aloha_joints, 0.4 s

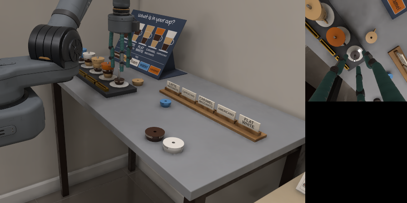R joints -1 -38 40 75 -21 77 101, 560 273 103, 0 0 -100, 100 9 0, 55. Torso joints 738. Base. Camera -19 -727 444, 55 74 -39, 81 -58 5
[-0.009, -0.659, 0.691, 1.311, -0.374, 1.340, 1.770, 0.43, 0.738, 0.000, 0.000, 0.000]

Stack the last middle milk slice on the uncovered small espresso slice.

[-0.038, -0.606, 0.708, 1.209, -0.410, 1.446, 1.411, 0.52, 0.738, 0.000, 0.000, 0.000]
